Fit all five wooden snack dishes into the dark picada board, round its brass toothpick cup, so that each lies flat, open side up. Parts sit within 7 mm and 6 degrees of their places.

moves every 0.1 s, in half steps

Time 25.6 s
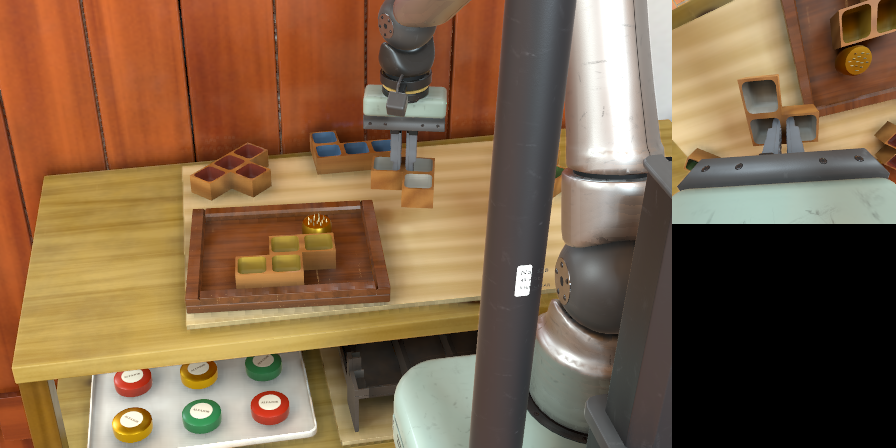C533 R520678555500600500402500518006e560564495

R468498441500572500500
R467500444500572500500
R467500444500572500500
R469502443498572501500
R469504443498572501500
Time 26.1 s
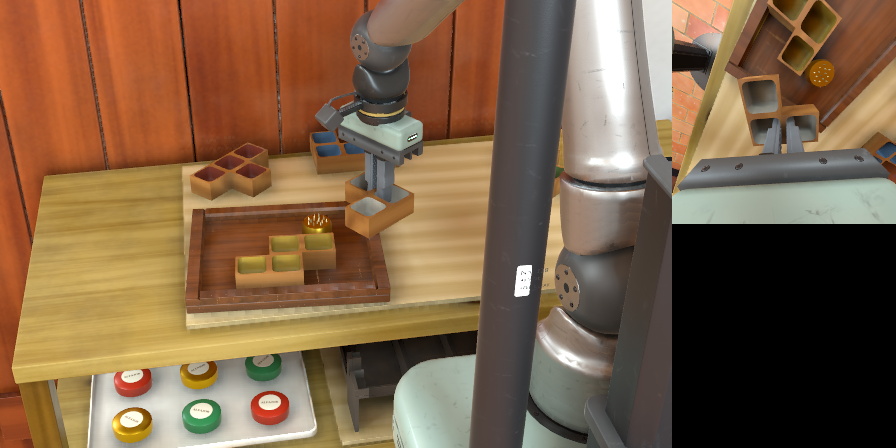C533 R511678539500600500435500576006e555561486

R469512446498572501500
R469516446500568500500
R475518453500558500500
R482518465500546500500
R489514480498528501500
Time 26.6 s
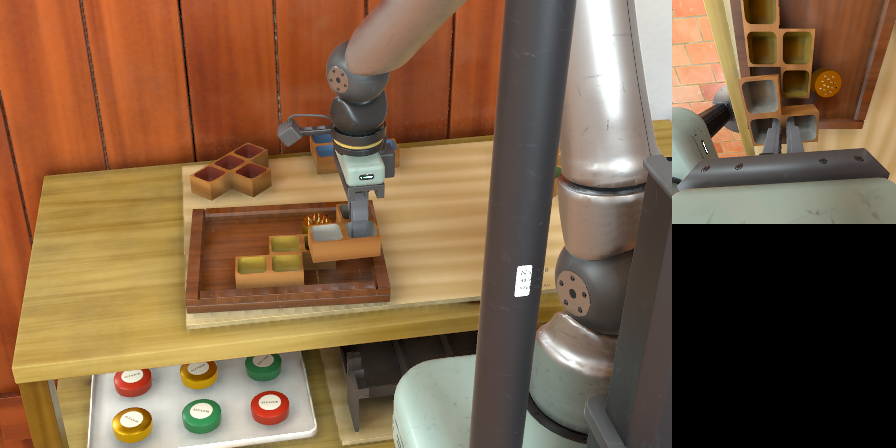C533 R504682526500600500488500599006e552561482

R495506491
R499502498500502500500
hold
hold
R500498500
hold
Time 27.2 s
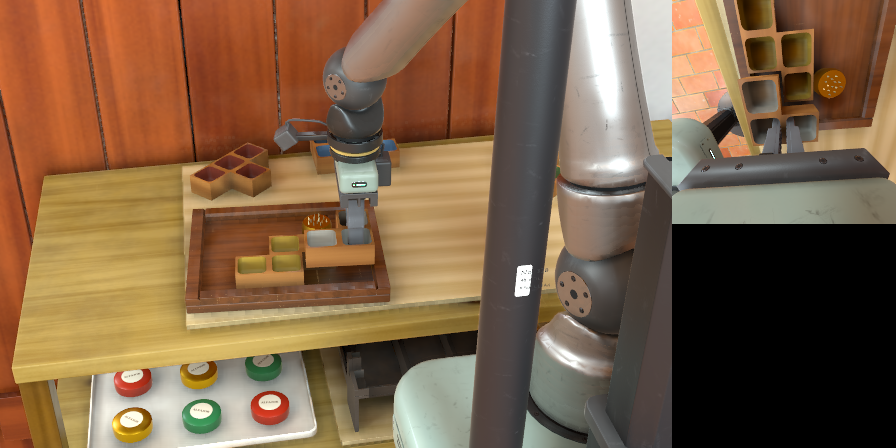C533 R503683525500600500493500600006e551561482

R500502500500502500500
R500506500
R500510500
R500510500
R500510500
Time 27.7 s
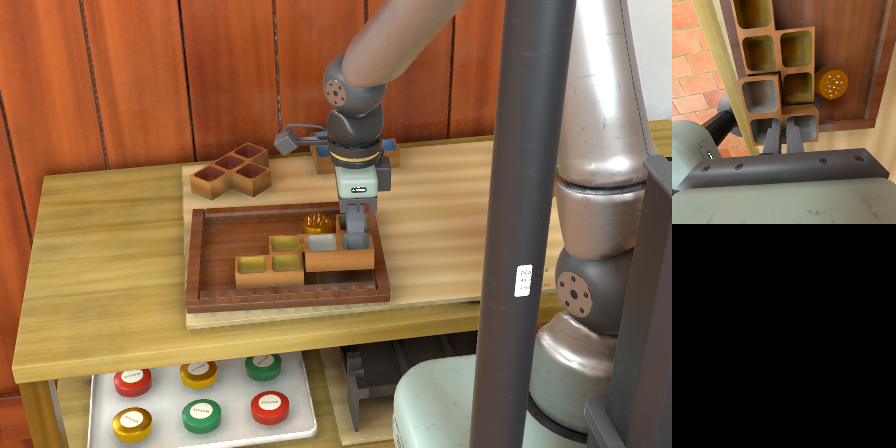C533 R503685525500600500494500600006e550562483

R500510500
R500510500
R498510501
R497510503
R497510503
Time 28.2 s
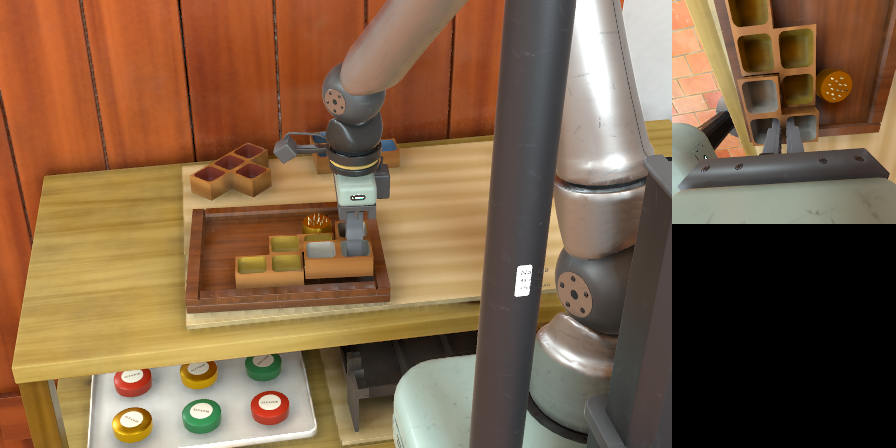C533 R503689526500600500494500600006e549562486

R498510501
R500512500
R500512500
R500510500
R500510500
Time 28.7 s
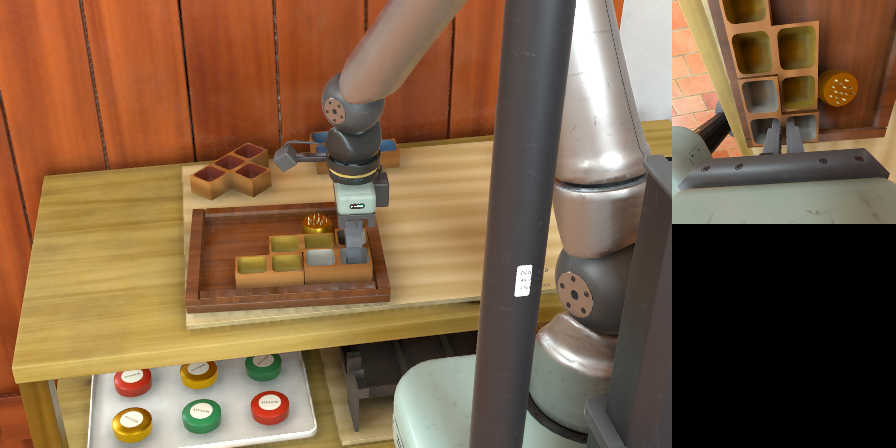C533 R502692526500600500494500600006e547564488

R500510500
R500506500
R500502500
hold
R500502500500500500500
R500502500500500500524
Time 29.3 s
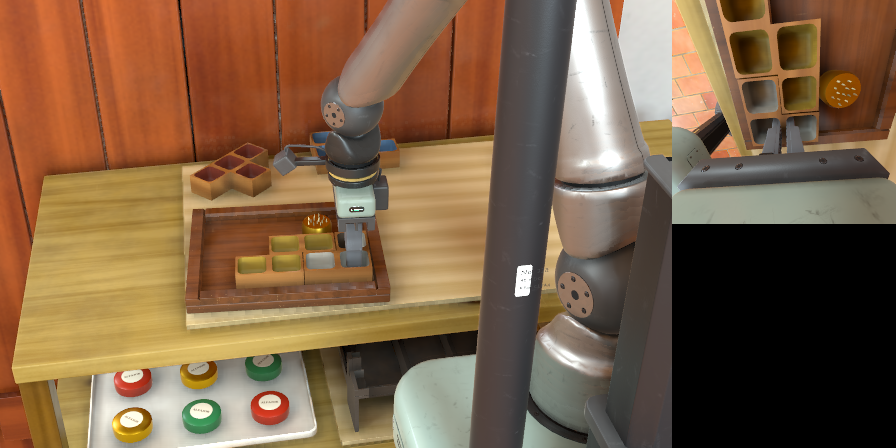C533 R502693526500600500494500600006e546564489

hold
hold
hold
hold
R500492500
R500478500
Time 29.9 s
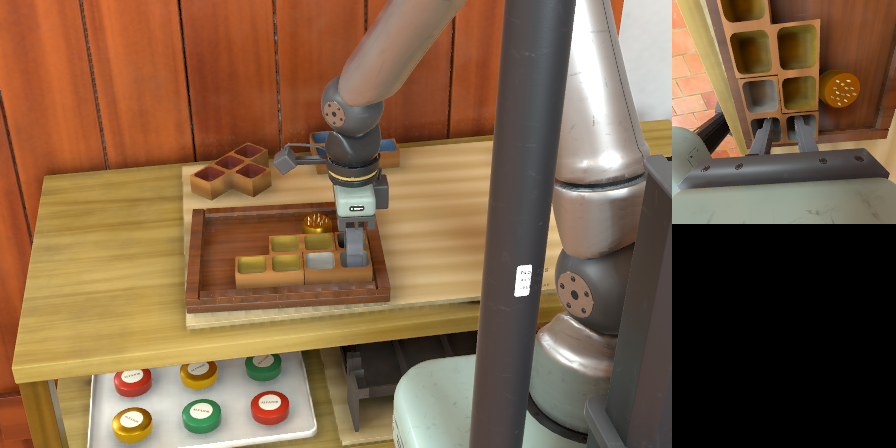C533 R502692526500600500494500600030e546564488

R498458501
R497442505500498500500
R488452520500492500500
R473476540500484500500
R456494564499476498500e479522553
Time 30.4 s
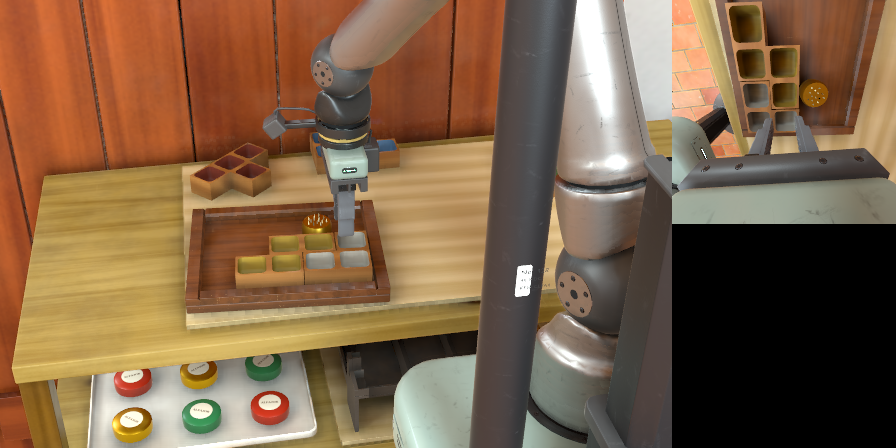C533 R498681532500600500485500599030e549562485

R445500581500470500500
R440502590500466500500
R438500589500466500500
R438500592500466500500
R438500592501466502500
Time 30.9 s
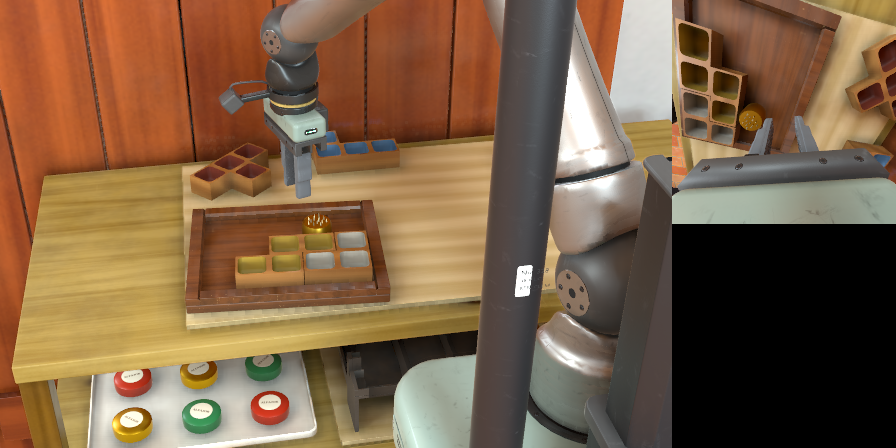C533 R481681557501600499455501589030e540573505

R438502592501466502500
R438502592501464502500
R438508592501464502500
R438512589501466502500e461586566
R445516578501470502500
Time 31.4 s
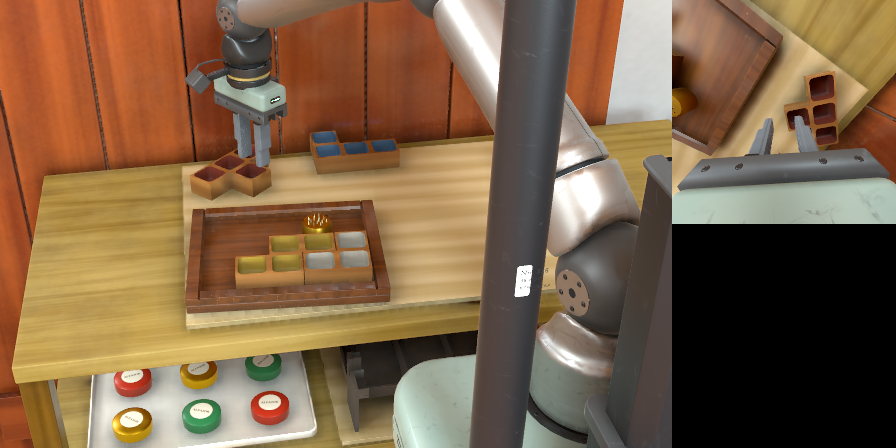C533 R466683579500600499430500571030e529593523

R456518567503476500500
R470512542503484500500
R486506521
hold
R498500501500500500500
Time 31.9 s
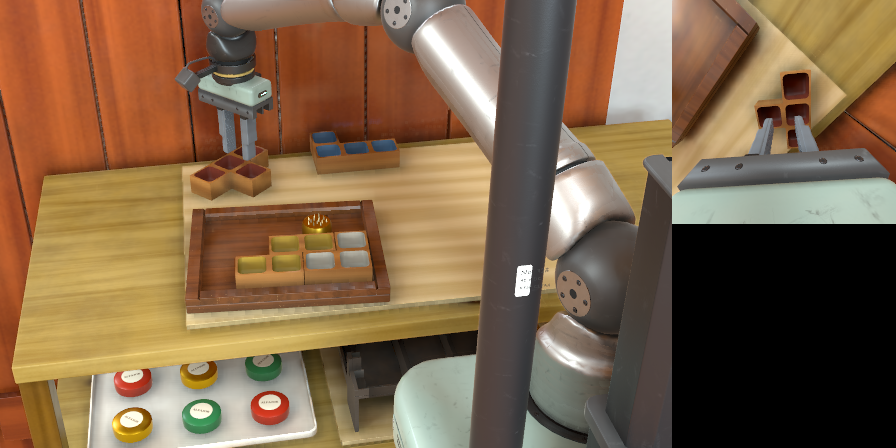C533 R460686590500600500422500562030e523606529

hold
hold
R499512498
R499526498
R499540498
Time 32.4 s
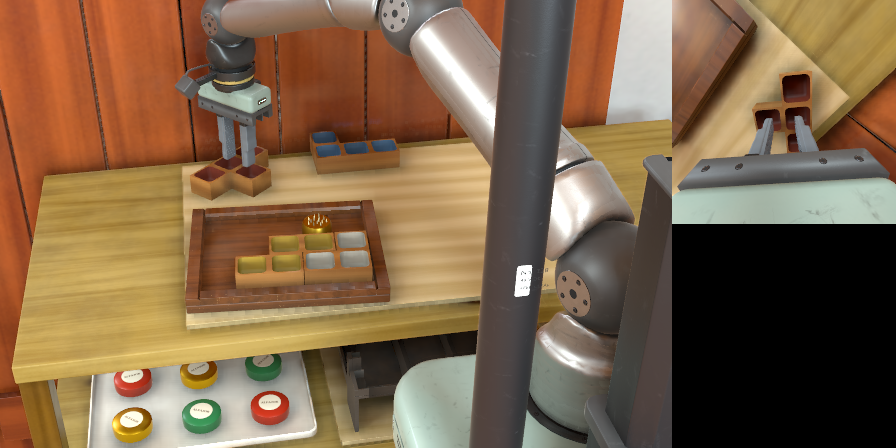C533 R459689590500600500422500562030e523607529

R500542497
R500534500
R500518500
R500508500
hold
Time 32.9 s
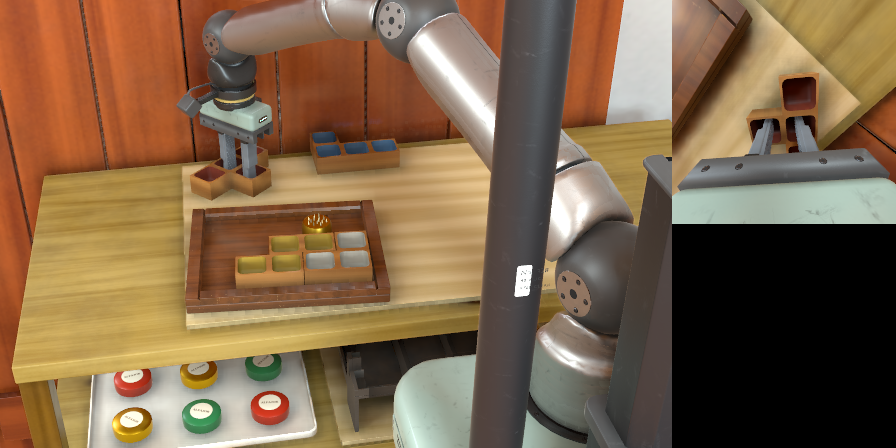C533 R459696589500600500422500562030e522610530

hold
R500500500500500500470
hold
hold
hold
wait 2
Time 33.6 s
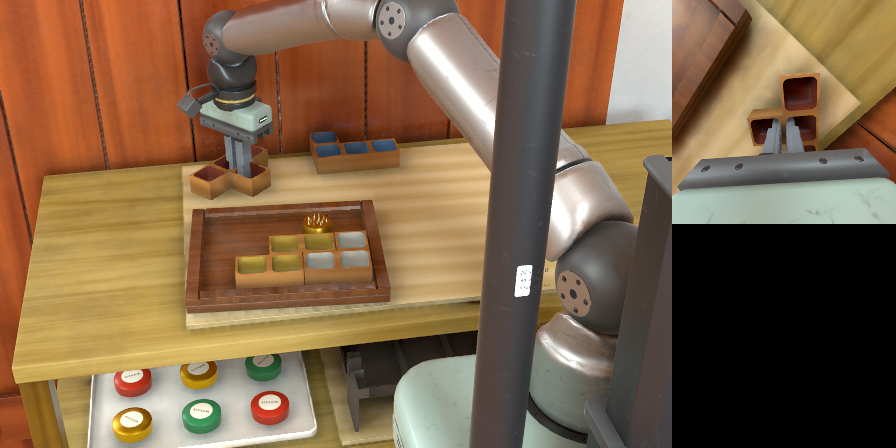C533 R459696589500600500422500562006e522610530

R500488500
R500472500
R500446500
R501426494500498500500
R501426479500492500500
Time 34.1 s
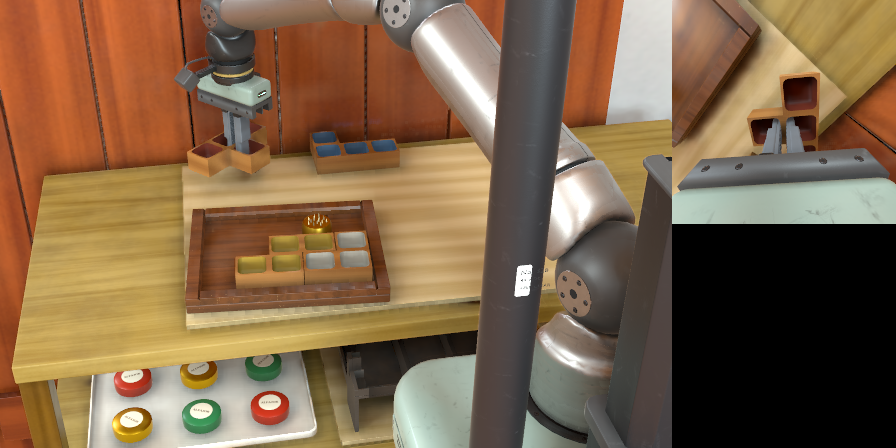C533 R459683588500600500421500561006e523605528

R502444458500484500500
R503470431500476500500e527440470
R505490408500468500500e532436466
R505498395500464500500
R504498391500462500500
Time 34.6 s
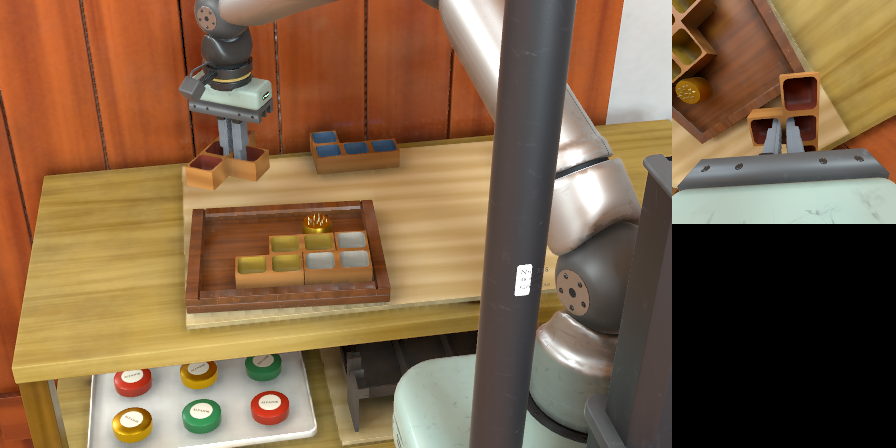C533 R460678566500600501407500537006e530589519

R504500391497462500500
R505504393499462498500
R504510394500464500500
R505516395500464500500
R503520412499470498500
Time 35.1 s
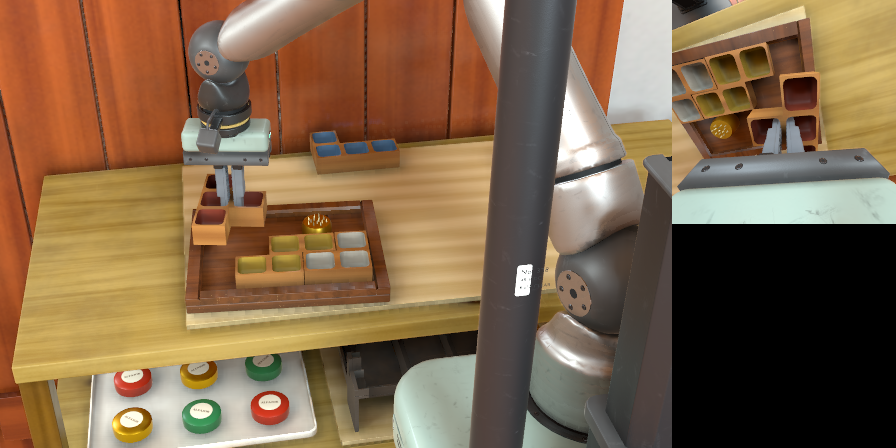C533 R462681537500600501400500502006e534577507

R503518433497478500500e504492489
R501512460498486501500
R500506484
R499502496500498500500
hold
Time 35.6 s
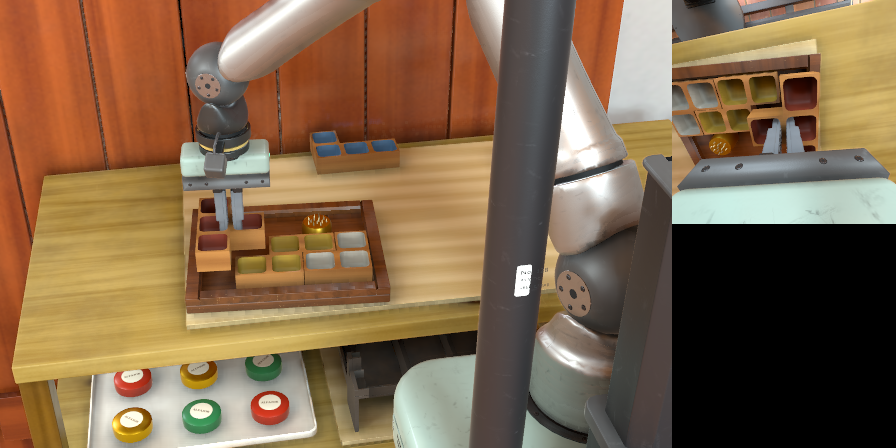C533 R462683529500600500400500493006e534576505

hold
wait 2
R500504500
R500508500
R501510502502500499500
R501510502
